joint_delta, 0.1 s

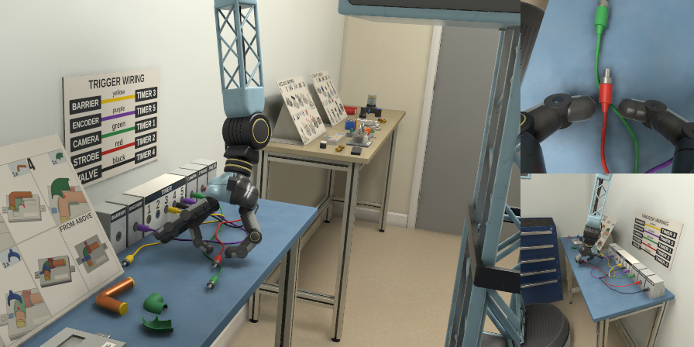R joints 32 82 -1 109 -99 -26 52, 442 -115 881, 1 48 -88, 97 19 12, 23, tips 0 -24 157, 30 125 156, 0 22 160, -30 125 157. Torso joints 915. Camera 48 921 1350, 28 -93 -25, -95 -30 6

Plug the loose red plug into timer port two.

R507509507493499508497499t500500500i500501500m500501500r500500500
